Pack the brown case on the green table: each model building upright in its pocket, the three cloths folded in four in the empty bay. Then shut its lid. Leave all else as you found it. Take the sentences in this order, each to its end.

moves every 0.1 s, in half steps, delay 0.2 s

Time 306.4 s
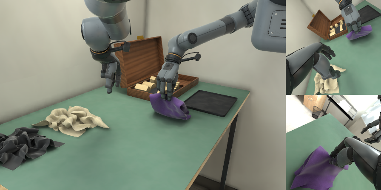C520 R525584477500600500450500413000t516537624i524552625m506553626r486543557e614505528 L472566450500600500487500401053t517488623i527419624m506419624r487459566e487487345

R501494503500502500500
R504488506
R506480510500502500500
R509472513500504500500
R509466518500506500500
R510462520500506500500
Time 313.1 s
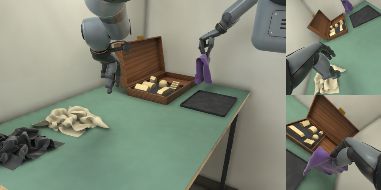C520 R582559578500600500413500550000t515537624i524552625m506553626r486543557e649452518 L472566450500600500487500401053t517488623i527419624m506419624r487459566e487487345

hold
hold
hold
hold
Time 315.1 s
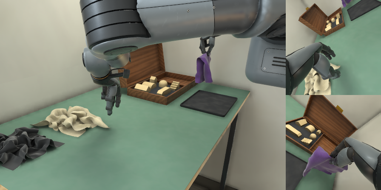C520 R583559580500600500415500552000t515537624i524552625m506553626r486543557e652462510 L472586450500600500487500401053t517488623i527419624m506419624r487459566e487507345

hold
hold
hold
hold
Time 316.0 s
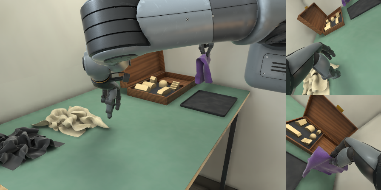C520 R582560580500600500415500552000t515537624i524552625m506553626r486543557e652465510 L472588450500600500487500401053t517488623i527419624m506419624r487459566e487509345

R474522512501500503500
R468522516
R466522520
R463520522
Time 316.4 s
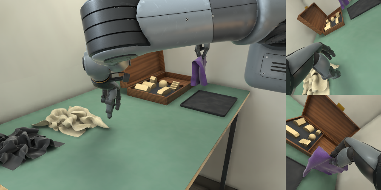C520 R577565583499600500415500552000t515537624i524552625m506553626r486543557e650469514 L472588450500600500487500401053t517488623i527419624m506419624r487459566e487509345

R460516523
R460514523500500500500
R462514524
R462516524
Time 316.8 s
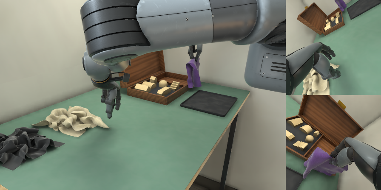C520 R569569588499600500415500552000t515537624i524552625m506553626r486543557e648478520 L472588450500600500487500401053t517488623i527419624m506419624r487459566e487509345

R463520522502500501500
R464522521503500504500
R466524521505500504500
R464524521
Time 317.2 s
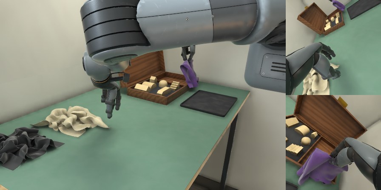C520 R560573593499600500415499552000t515537624i524552625m506553626r486543557e644489525 L472588450500600500487500401053t517488623i527419624m506419624r487459566e487509345

R466524521503500504500
R466526521503500504500
R466526521505500504500
R469530519505500504500
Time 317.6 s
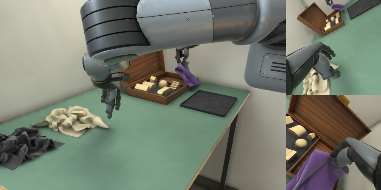C520 R553578598496600502415496552000t515537624i524552625m506553626r486543557e639499529 L472588450500600500487500401053t517488623i527419624m506419624r487459566e487509345

R472532518505500504500
R472534518503500504500
R472534518502500505500
R472534518504500506500
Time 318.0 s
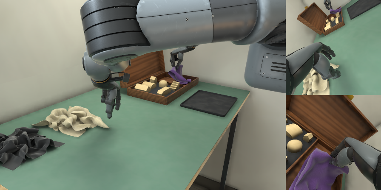C520 R546585602493600504415492551000t515537624i524552625m506553626r486543557e633508531 L472588450500600500487500401053t517488623i527419624m506419624r487459566e487509345

R474534517
R475532515503500504500
R481530513503500504500
R484526510
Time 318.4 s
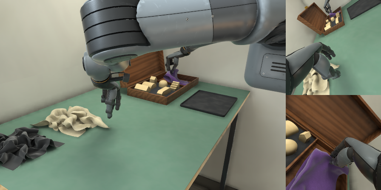C520 R539593606490599505415489551000t515537624i524552625m506553626r486543557e625516531 L472588450500600500487500401053t517488623i527419624m506419624r487459566e487509345

R487520509504500502500
R490516506
R494512504
R496506503502502501500
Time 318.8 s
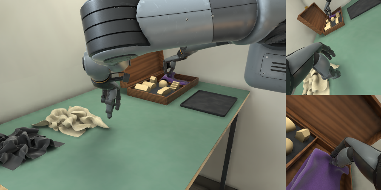C520 R536598608488599507415487551000t515537624i524552625m506553626r486543557e618522530 L472588450500600500487500401053t517488623i527419624m506419624r487459566e487509345

hold
hold
hold
R500502500
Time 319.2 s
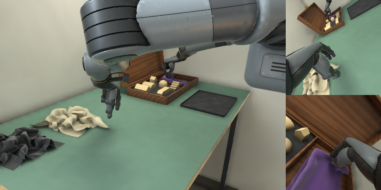C520 R535599608488599508415486551000t515537624i524552625m506553626r486543557e616523530 L472588450500600500487500401053t517488623i527419624m506419624r487459566e487509345

R499506502
R499508502
R498508504
R498508504
R499508502
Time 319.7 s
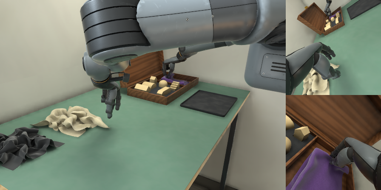C520 R535600609488599507415486551000t515537624i524552625m506553626r486543557e615524530 L472588450500600500487500401053t517488623i527419624m506419624r487459566e487509345

hold
hold
hold
Rt505528488i499485494m500487492
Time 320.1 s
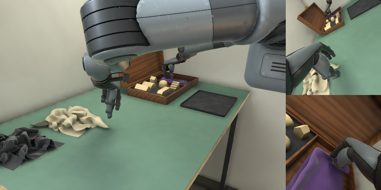C520 R535602609488599508415486551000t515537624i524552625m506553626r486543557e613525529 L472588450500600500487500401053t517488623i527419624m506419624r487459566e487509345

Rt503510495i500500499m500501497r500498504
Rt502489499i502517500m500515499r500499505
Rt502481500i502522500m500520500r500497507
Rt501478501i502522499m500520500r500498507
Rt500488500i501511499m500511500r500499505
Rt500497500m500504500
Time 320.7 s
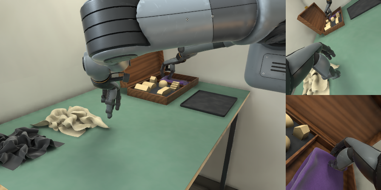C520 R535602609488599508415486551027t517525624i525569625m506569625r487540563e614525529 L472588450500600500487500401053t517488623i527419624m506419624r487459566e487509345

hold
hold
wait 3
R501490498
R503476499
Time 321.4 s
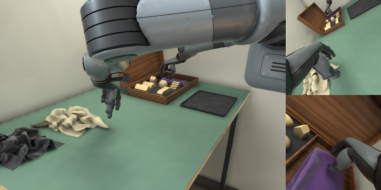C520 R535602609488599508415486551041t517519624i526575624m506576625r487540567e614525529 L472588450500600500487500401053t517488623i527419624m506419624r487459566e487509345

R505464498
R509456495e529466509
R519458491496498498500
R528462491494500495500
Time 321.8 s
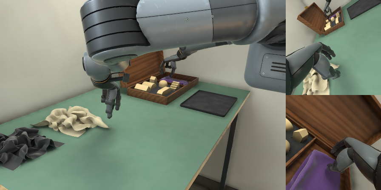C520 R536596609488599508415486551041t517519624i526575624m506576625r487540567e617522530 L472588450500600500487500401053t517488623i527419624m506419624r487459566e487509345

R533466491494500490500
R537468491494500490500
R540468490494500490500
R538470489494500490500
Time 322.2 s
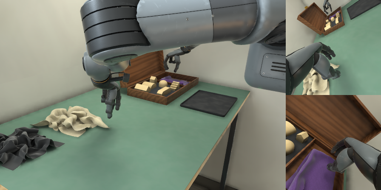C520 R542588607493600504415492552041t517519624i526575624m506576625r487540567e624515531 L472588450500600500487500401053t517488623i527419624m506419624r487459566e487509345

R528476491494500493500
R520484494495500496500
R510490498
hold
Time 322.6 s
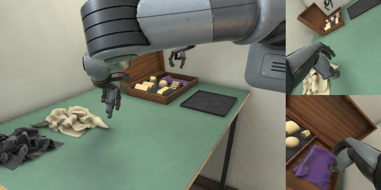C520 R550583605499600501415499552041t517519624i526575624m506576625r487540567e630508531 L472588450500600500487500401053t517488623i527419624m506419624r487459566e487509345

R500500500
hold
R502502501
R501508507503500504500
R502518514506500507500
R505530522506500510500
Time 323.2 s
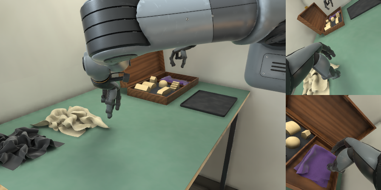C520 R550582605499600500414500552041t517519624i526575624m506576625r487540567e631508531 L472588450500600500487500401053t517488623i527419624m506419624r487459566e487509345

R507538528507500512500
R508540530510500516500
R507540528511500514500
R504544520507500508500
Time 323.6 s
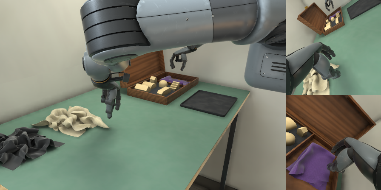C520 R551588610492600504415491552041t517519624i526575624m506576625r487540567e629513531 L472588450500600500487500401053t517488623i527419624m506419624r487459566e487509345

R501546512503500504500
R499540506
R498530504
R499516502
